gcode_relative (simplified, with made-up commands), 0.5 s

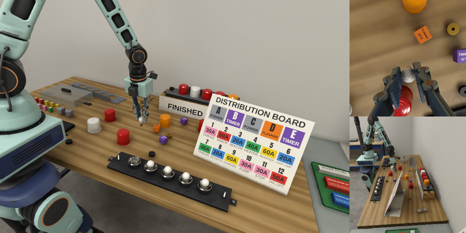R 389 -220 100, 14 0 -99, -6 -100 -1, 23. Base. Camera -302 -611 558, 82 29 -49, 37 -93 8

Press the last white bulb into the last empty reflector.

G91 G1 X-109.4 Y-46.8 Z-0.8 A0.0 B0.0 C0.0 S11.7
